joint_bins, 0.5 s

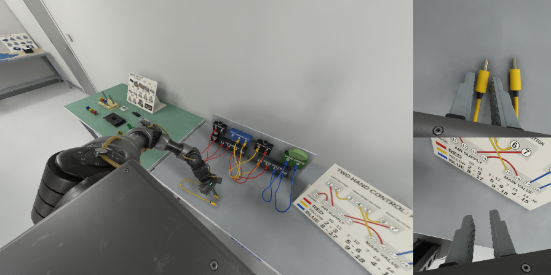R joints 100 60 -101 111 -73 -2 112, 517 -380 342, 22 11 -97, 48 -88 1, 20. L joints 46 46 -96 94 -33 -7 34, 384 209 15, 1 -50 -87, -100 -2 0, 20. Torso joints 914. Base. Head 39 46. Camera 113 51 809, 54 44 -72, 63 -78 0

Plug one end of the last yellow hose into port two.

128 128 128 128 128 128 128 47 129 129 129 131 127 127 129 1 128 128 128 128 128 128
